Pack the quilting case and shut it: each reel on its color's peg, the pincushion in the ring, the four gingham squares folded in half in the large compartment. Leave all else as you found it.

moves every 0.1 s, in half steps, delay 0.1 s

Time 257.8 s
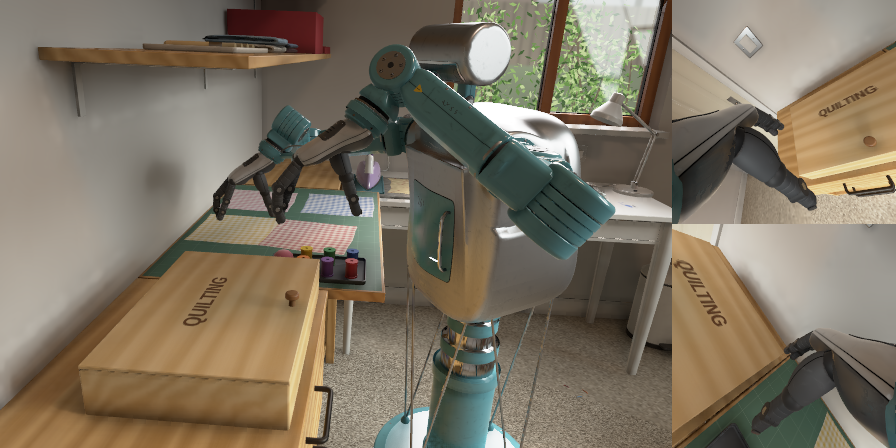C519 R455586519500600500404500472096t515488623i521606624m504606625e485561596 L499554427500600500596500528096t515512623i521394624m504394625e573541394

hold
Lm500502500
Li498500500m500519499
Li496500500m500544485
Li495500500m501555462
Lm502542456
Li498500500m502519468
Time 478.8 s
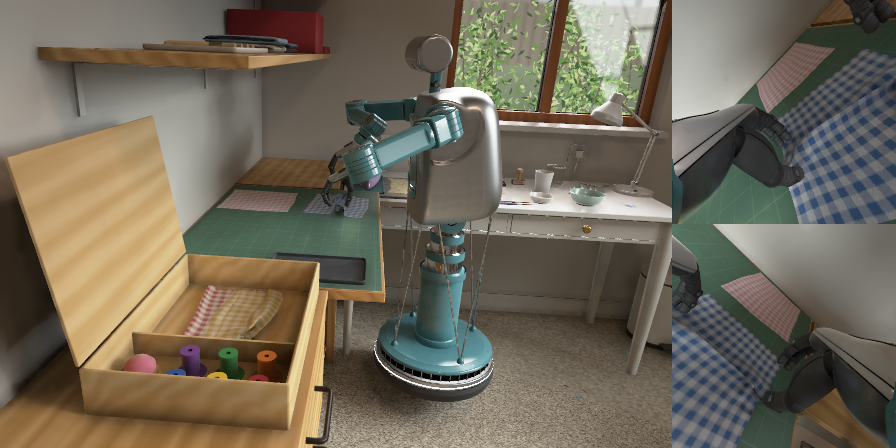C519 R513609714500600500401500515046t516516624i524577625m506578626e526557782 L509622667500600500600500494043t515482625i524424626m507424625e523572593

L500516500
L500508500
hold
hold
Lt500497500i500504500m500502501
Lt500495500i500506500m500505501
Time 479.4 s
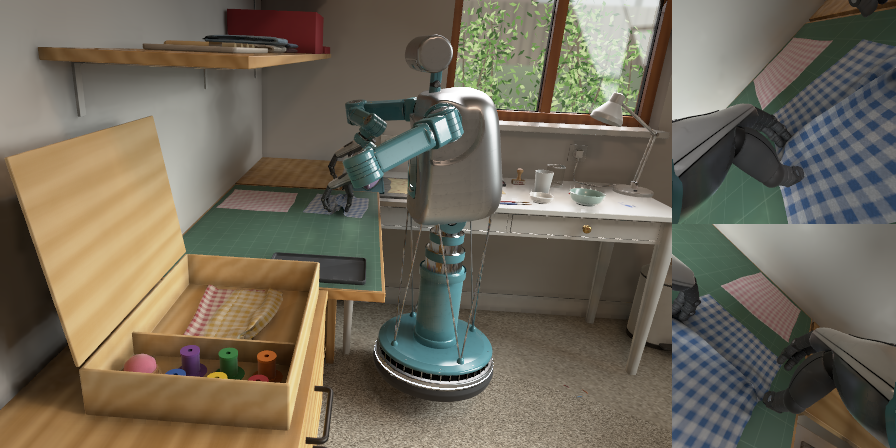C519 R513609714500600500401500515046t516516624i524577625m506578626e526557782 L509627667500600500600500494043t515482625i524424626m507424625e524574593

Li500506500m500505500
Lt500495500i500507500m500506500
Lt500495500i500507500m500506500
Li500507500m500506500
Lt500495500i500507500m500506500
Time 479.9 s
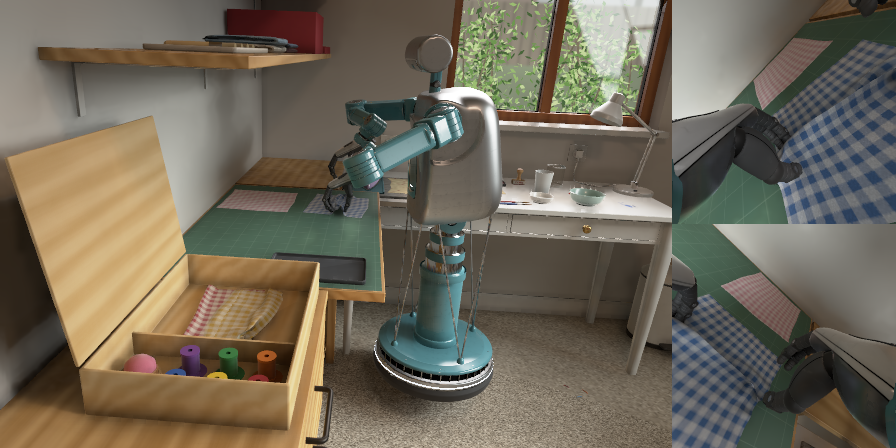C519 R513609714500600500401500515046t516516624i524577625m506578626e526557782 L509627667500600500600500494028t515476625i524433626m507432626e524574593

Lt500495500i500507500m500506500
Lt500495500i500507500m500506500
Lt500495500i500507500m500506500
Lt500495499i500507499m500506499
Lt500495499i500508499m500506499
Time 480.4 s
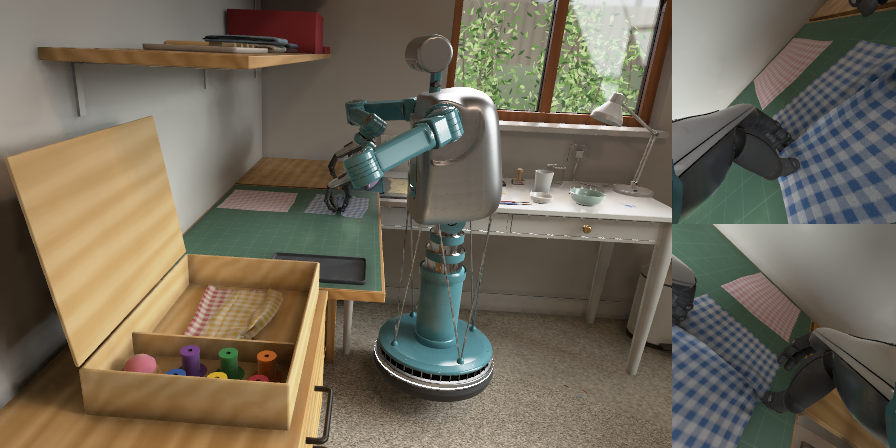C519 R513609714500600500401500515046t516516624i524577625m506578626e526557782 L509627667500600500600500494012t515469625i524443626m507441626e524574593

Lt500495500i500507499m500506500
Li500505499m500505500
Lt500497500i499504499m500505500
Lt500494500m500506500
hold
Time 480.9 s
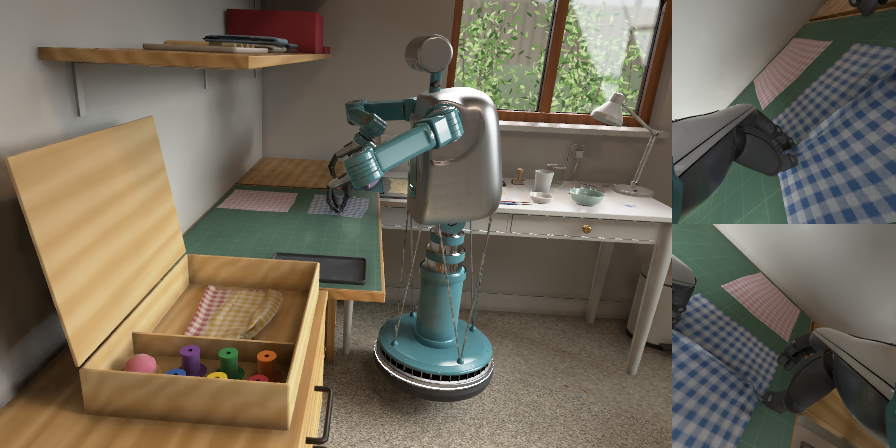C519 R513609714500600500401500515046t516516624i524577625m506578626e526557782 L509627667500600500600500494000t515464625i525451625m507448626e524574593

Lt500497499m499503499
Lt501489496i498505498m498507496
Lt501483494i497507497m498510495
Lt502479493i497508497m499511495
Lm499509495
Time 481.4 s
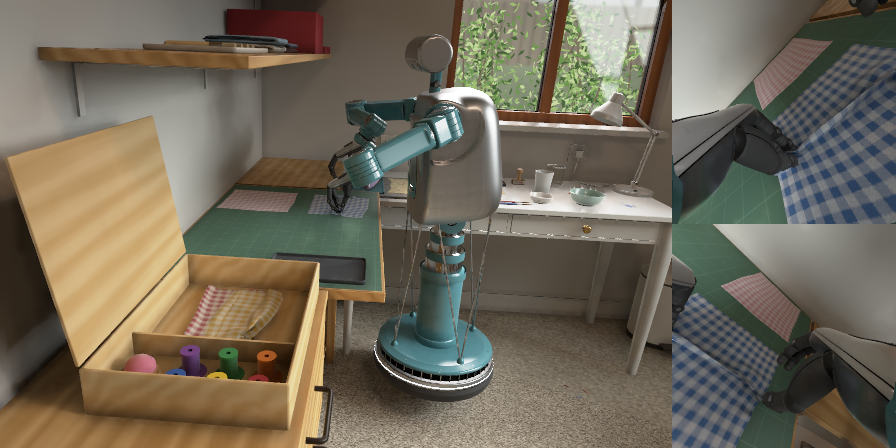C519 R513609714500600500401500515046t516516624i524577625m506578626e526557782 L509627667500600500600500494000t515464625i523453624m506452626e524574593

hold
hold
hold
hold
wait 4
L499496498
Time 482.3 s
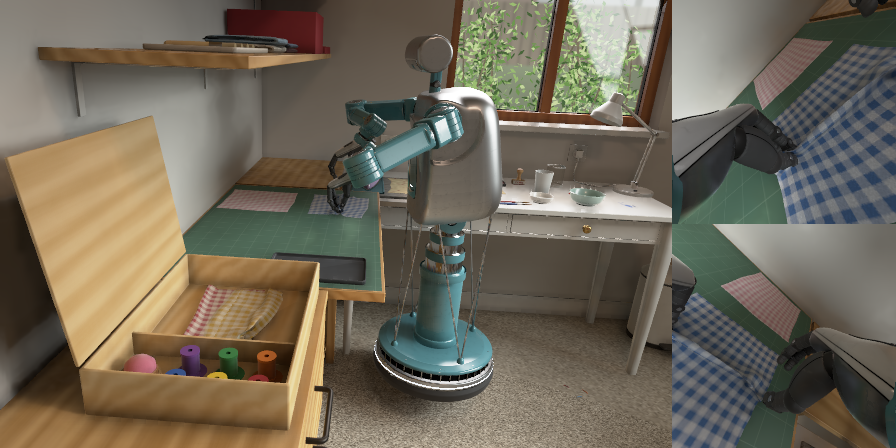C519 R513609714500600500401500515046t516516624i524577625m506578626e526557782 L509627667500600500600500494000t515463625i524452625m505452626e524574593

L499490498
L500484500
L500478500499500503500
L500474500
L498470501501500502500
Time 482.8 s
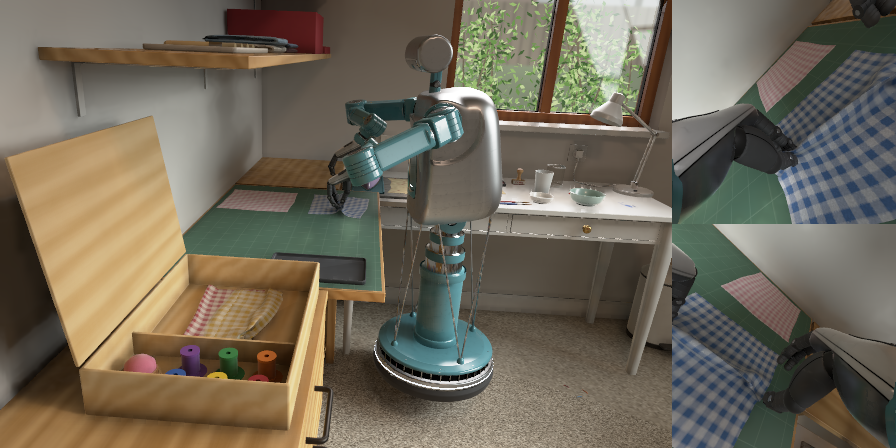C519 R513609714500600500401500515046t516516624i524577625m506578626e526557782 L509623667499600500600501494000t515463625i524452625m505452626e524573593

L497470499501500502500e491480501
L499470498499500503500
L499474498
L500478500
L498484501501500502500
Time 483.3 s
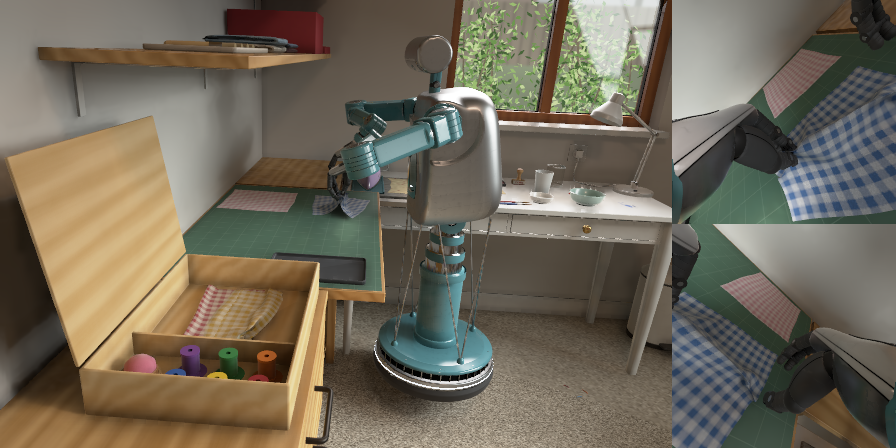C519 R513609714500600500401500515046t516516624i524577625m506578626e525557782 L508615667497600500600503494000t515463625i524452625m505452626e522569593

L498492501
L500496500
hold
L500500500
hold
R500502500m500499499
R502508499500498500500t500504500i499498500m500497499
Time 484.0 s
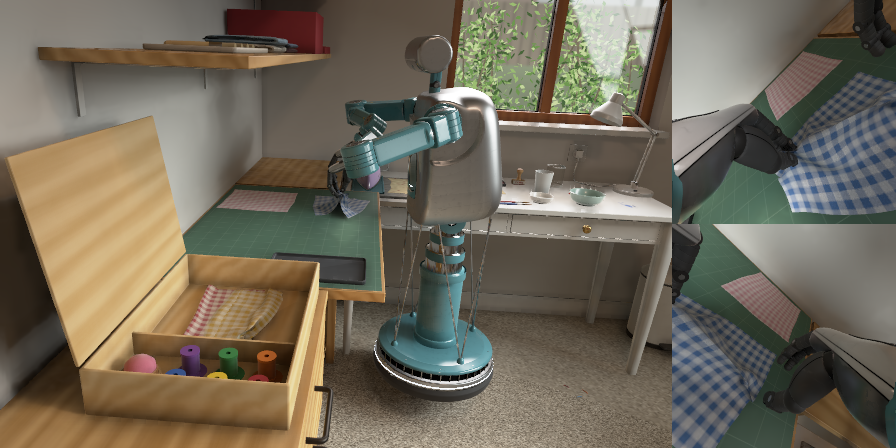C519 R513609714500600500401500515046t516516624i524577625m506578626e525557782 L508613667497600500600504494000t515463625i524452625m505452626e522568593

R500514496t500501501i500499500m500499500
R500522493500496500500t500503500i500498500m500498500
R499530491500494500500t499499500i500501500m500501500
R500536488500494500500
R500538484500496500500i500501500m500501500e498516485
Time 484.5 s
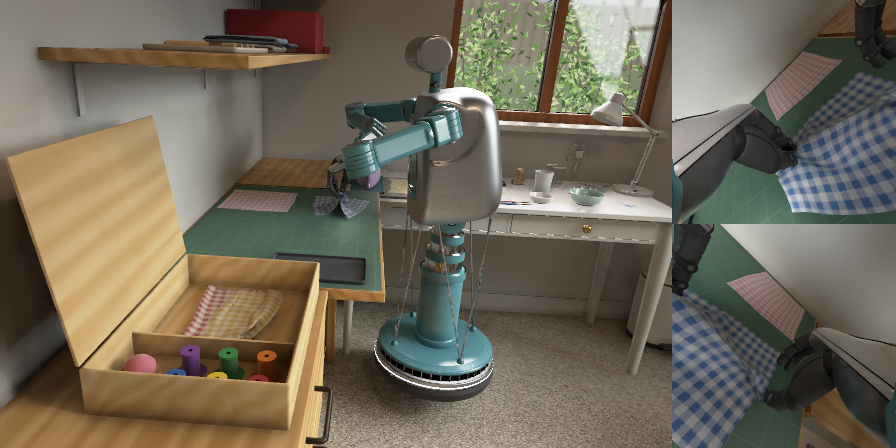C519 R513614713500600500401500512042t516519624i524576625m506576625e526560782 L508613667497600500600503494000t515463625i524452625m505452626e522568593

R499538479t500499500e495516480
R499536479500498500500
R499532487
R500528496
R499520498
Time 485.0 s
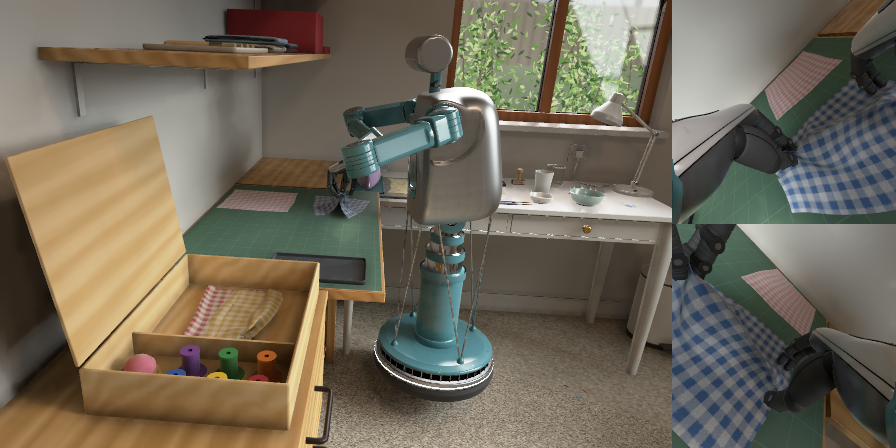C519 R513623708501600500400500509045t515517624i524577625m506577625e525565777 L508613667497600500600503494000t515463625i524452625m505452626e522567593

R500512500
R500506500
hold
hold
hold
Rt500505500i500495500m500495500
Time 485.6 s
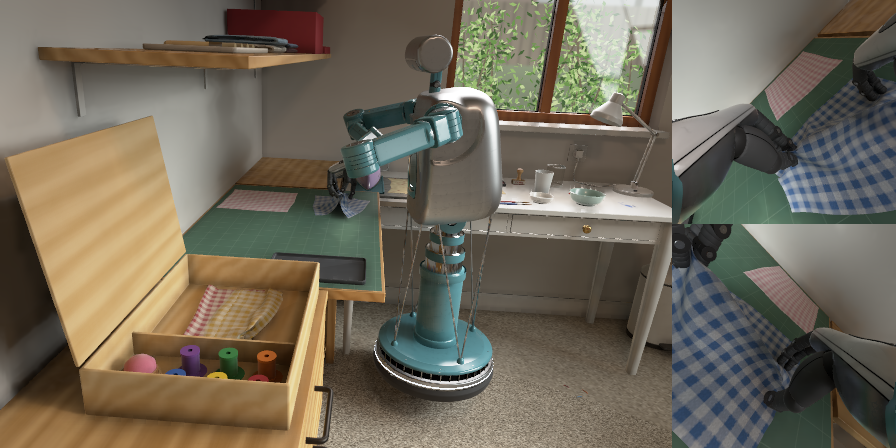C519 R513627708500600500400500509045t515517624i524577625m506577625e525567777 L508613667497600500600503494000t515463625i524452625m505452626e522567593

hold
Rm500495500
Rt500504500i500495500m500495500
Rm500495500
Rt500503500i500495500m500495500
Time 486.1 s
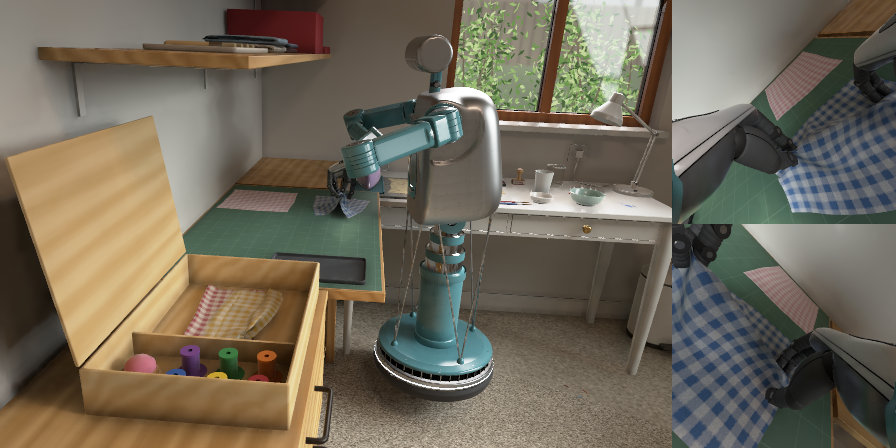C519 R513627708500600500400500509032t515523624i524570625m506570625e525567777 L508613667497600500600503494000t515463625i524452625m505452626e522567593

Rt500503500i500495500m500495500
Rt500504500i500495500m500495500
Rt500504500i500495500m500495500
Rt500504500i500495500m500495500
Rt500504500i500495500m500495500
